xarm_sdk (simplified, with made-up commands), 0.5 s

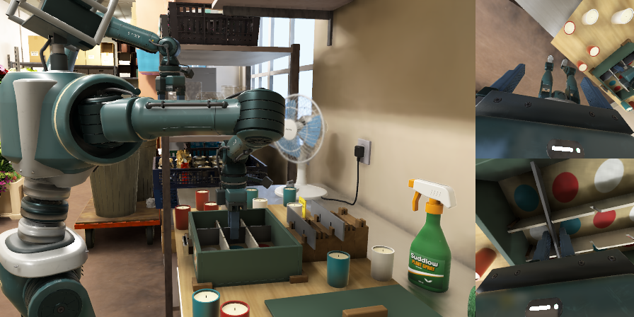R 367 -230 51, 0 0 -100, -46 -89 0, 19. L 395 137 332, 0 0 -100, 0 -100 0, 110. Base. Camera -236 -1016 407, 61 78 -16, 79 -62 1
right.set_servo_cartesian([367.4, -230.2, 50.9, 179.9, 0.2, -27.3])
right.set_gripper_position(148)
left.set_servo_cartesian([395.2, 137.5, 332.4, -180.0, -0.1, 0.0])
left.set_gripper_position(850)
base.move(0.0, 0.0, 0.0)

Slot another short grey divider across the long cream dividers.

right.set_servo_cartesian([370.6, -233.4, 70.3, 179.9, 0.2, -28.6])
right.set_gripper_position(147)
left.set_servo_cartesian([395.0, 137.6, 332.2, -180.0, -0.1, 0.0])
